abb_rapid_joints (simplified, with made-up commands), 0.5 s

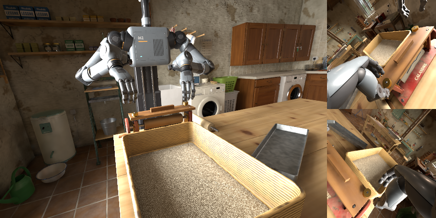R joints 4 47 -17 128 33 -74 24, 513 -230 1040, 0 0 -100, 96 28 0, 42, tips 17 17 124, 26 76 125, 6 77 125, -15 77 121. L joints 17 45 -52 131 13 -75 50, 456 69 1002, 0 0 -100, -94 34 0, 42, tips 17 -18 123, 26 -76 125, 6 -77 125, -15 -77 121. Torso joints 796. Base. Camera 1149 -296 1163, -91 31 -28, 34 94 -6
T_ROB_R: MoveAbsJ [3.9,46.5,-17.5,127.9,32.8,-73.8,24.5], v10, fine, tool0;
T_ROB_R: g_MoveTo 42.5;
T_ROB_R: Set_thumb [17.0,17.4,123.6];
T_ROB_R: Set_index [26.2,75.9,124.8];
T_ROB_R: Set_middle [5.6,76.8,124.7];
T_ROB_R: Set_ring [-15.3,77.0,121.2];
T_ROB_L: MoveAbsJ [17.0,45.0,-51.8,130.7,12.8,-74.7,50.3], v10, fine, tool0;
T_ROB_L: g_MoveTo 42.4;
T_ROB_L: Set_thumb [16.6,-17.5,123.5];
T_ROB_L: Set_index [26.2,-76.2,124.8];
T_ROB_L: Set_middle [5.6,-76.5,124.6];
T_ROB_L: Set_ring [-15.3,-76.9,121.1];
Set_torso [796.4];
Set_base [0.0,0.0,0.0];

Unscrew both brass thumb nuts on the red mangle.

T_ROB_R: MoveAbsJ [3.2,44.6,-22.3,124.8,29.9,-68.7,22.0], v100, fine, tool0;
T_ROB_R: Set_thumb [17.2,17.5,123.6];
T_ROB_R: Set_index [26.6,76.9,124.9];
T_ROB_R: Set_middle [5.6,76.7,124.7];
T_ROB_R: Set_ring [-15.5,76.8,121.2];
T_ROB_L: g_MoveTo 43.1;
T_ROB_L: Set_thumb [16.3,-17.0,123.5];
T_ROB_L: Set_index [26.3,-76.5,124.9];
T_ROB_L: Set_middle [5.6,-77.1,124.6];
T_ROB_L: Set_ring [-15.7,-76.6,121.1];
Set_base [-0.1,0.0,0.0];
